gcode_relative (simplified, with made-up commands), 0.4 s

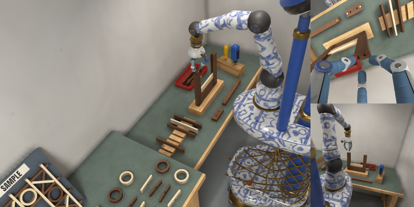R 458 47 342, 7 -4 -100, 81 58 3, 30, tips 0 -23 146, 20 11 146, -20 11 147. Base. Camera -239 1207 1395, 49 -53 -69, -82 -55 -15

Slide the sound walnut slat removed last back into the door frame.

G91 G1 X1.9 Y69.6 Z-1.5 A0.2 B0.3 C-16.8 S30.1
